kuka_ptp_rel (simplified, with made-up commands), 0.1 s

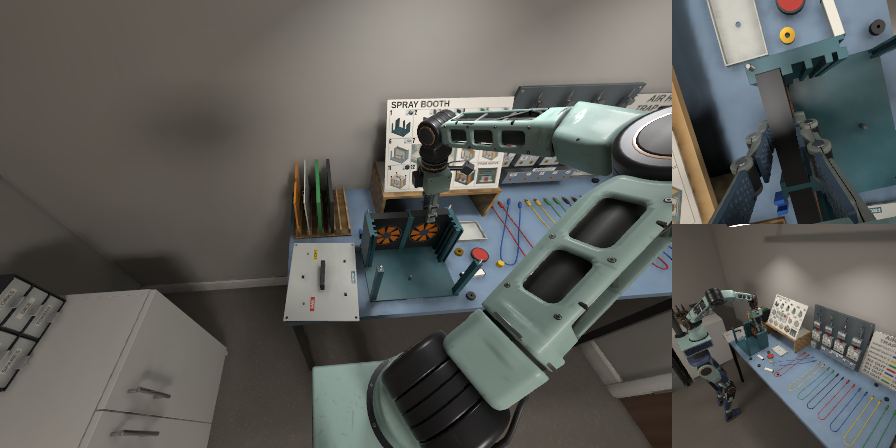R joints 64 53 70 102 -66 72 118, 501 -200 183, 0 -21 -98, -100 1 0, 24. Torso joints 434. Base. Head -5 49. Camera -2 129 727, 66 -5 -75, -8 -100 0

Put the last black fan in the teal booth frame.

PTP_REL {A1 -0.06, A2 0.07, A3 -0.11, A4 -0.02, A5 -0.05, A6 -0.07, A7 0.01}
GRIP(0.0)
